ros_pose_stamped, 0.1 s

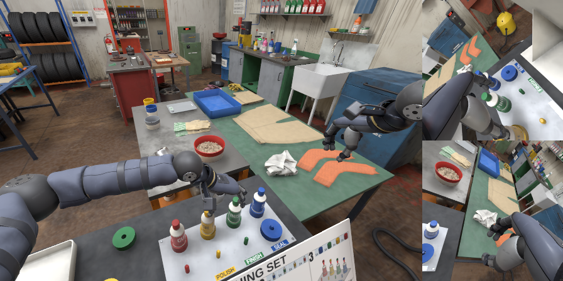R 537 -344 1221, 1 0 -100, 100 4 1, 32, tips 15 23 124, 24 71 126, 6 71 125, -10 41 66, -22 40 59. L 484 -47 1044, 0 0 -100, -36 93 0, 89, tips 15 5 125, 24 -99 126, 7 -99 125, -10 -40 66, -22 -39 60. Base. Head 0 35. Camera 138 -1 1539, 82 0 -57, 0 -100 0
right_pose: {position: {x: 0.5373, y: -0.3438, z: 1.2210}, orientation: {x: 0.692, y: 0.722, z: 0.004, w: 0.001}}
right_gripper: {position: 0.0324}
right_thumb: {thumb_x: 0.0154, thumb_y: 0.0233, thumb_z: 0.1244}
right_index: {index_x: 0.0238, index_y: 0.0707, index_z: 0.1255}
right_middle: {middle_x: 0.0063, middle_y: 0.0707, middle_z: 0.1249}
right_ring: {ring_x: -0.0098, ring_y: 0.0407, ring_z: 0.0656}
right_little: {little_x: -0.0216, little_y: 0.0395, little_z: 0.0595}
left_pose: {position: {x: 0.4840, y: -0.0473, z: 1.0441}, orientation: {x: -0.181, y: 0.983, z: 0.001, w: 0.000}}
left_gripper: {position: 0.0894}
left_thumb: {thumb_x: 0.0152, thumb_y: 0.0055, thumb_z: 0.1247}
left_index: {index_x: 0.0235, index_y: -0.0992, index_z: 0.1257}
left_middle: {middle_x: 0.0065, middle_y: -0.0987, middle_z: 0.1250}
left_ring: {ring_x: -0.0098, ring_y: -0.0398, ring_z: 0.0656}
left_little: {little_x: -0.0216, little_y: -0.0388, little_z: 0.0596}
base: {forward: 0.0000, left: 0.0000, turn_left: 0.000}
head: {pan: -0.001, tilt: 0.612}

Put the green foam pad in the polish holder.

right_pose: {position: {x: 0.5372, y: -0.3436, z: 1.2210}, orientation: {x: 0.692, y: 0.722, z: 0.004, w: 0.002}}
right_gripper: {position: 0.0326}
right_thumb: {thumb_x: 0.0155, thumb_y: 0.0240, thumb_z: 0.1245}
right_index: {index_x: 0.0237, index_y: 0.0707, index_z: 0.1255}
right_little: {little_x: -0.0216, little_y: 0.0396, little_z: 0.0593}
left_pose: {position: {x: 0.4801, y: -0.0024, z: 1.0460}, orientation: {x: -0.190, y: 0.982, z: 0.002, w: -0.004}}
left_thumb: {thumb_x: 0.0153, thumb_y: 0.0052, thumb_z: 0.1246}
left_index: {index_x: 0.0234, index_y: -0.0987, index_z: 0.1257}
left_middle: {middle_x: 0.0065, middle_y: -0.0989, middle_z: 0.1249}
left_ring: {ring_x: -0.0099, ring_y: -0.0397, ring_z: 0.0656}
left_little: {little_x: -0.0214, little_y: -0.0388, little_z: 0.0597}
head: {pan: 0.002, tilt: 0.613}
